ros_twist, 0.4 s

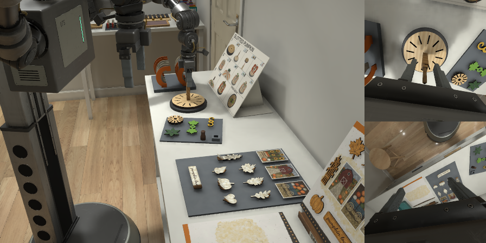R 454 -358 442, 0 0 -100, 0 100 0, 110. L 490 368 116, 0 0 -100, 27 -96 0, 44. Base. Camera 708 -1208 783, -14 87 -48, 99 14 -2

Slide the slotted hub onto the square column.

right_twist: {linear: {x: 0.000, y: 0.000, z: 0.000}, angular: {x: 0.00, y: 0.00, z: 0.00}}
right_gripper: {position: 0.110}
left_twist: {linear: {x: -0.019, y: -0.107, z: 0.163}, angular: {x: 0.00, y: -0.01, z: -0.12}}
left_gripper: {position: 0.047}
cmd_vel: {linear: {x: 0.000, y: 0.000}, angular: {z: 0.000}}
